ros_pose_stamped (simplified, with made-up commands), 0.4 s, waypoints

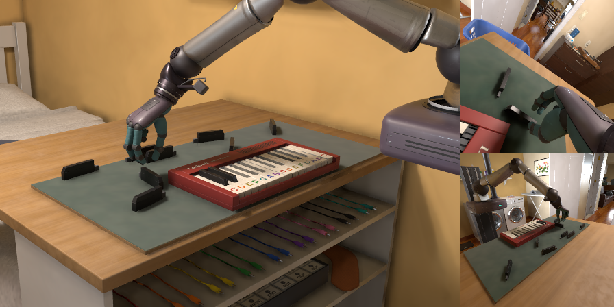R 609 357 70, 0 0 -100, 15 99 0, 22, tips 15 28 124, 24 65 125, 6 66 125, -10 40 66, -21 39 59. Base. Camera -355 1107 496, 65 -69 -32, -72 -69 3
pose: {position: {x: 0.6086, y: 0.3574, z: 0.0704}, orientation: {x: 0.075, y: 0.997, z: 0.000, w: 0.001}}
gripper: {position: 0.0220}
thumb: {thumb_x: 0.0152, thumb_y: 0.0284, thumb_z: 0.1239}
index: {index_x: 0.0238, index_y: 0.0654, index_z: 0.1249}
middle: {middle_x: 0.0063, middle_y: 0.0656, middle_z: 0.1253}
ring: {ring_x: -0.0097, ring_y: 0.0404, ring_z: 0.0663}
little: {little_x: -0.0210, little_y: 0.0393, little_z: 0.0595}
base: {forward: 0.0000, left: 0.0000, turn_left: 0.000}

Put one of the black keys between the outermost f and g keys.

pose: {position: {x: 0.5976, y: 0.3600, z: 0.0432}, orientation: {x: 0.075, y: 0.997, z: 0.002, w: 0.000}}
gripper: {position: 0.0206}
thumb: {thumb_x: 0.0153, thumb_y: 0.0305, thumb_z: 0.1244}
index: {index_x: 0.0238, index_y: 0.0639, index_z: 0.1254}
middle: {middle_x: 0.0063, middle_y: 0.0631, middle_z: 0.1253}
little: {little_x: -0.0207, little_y: 0.0393, little_z: 0.0597}
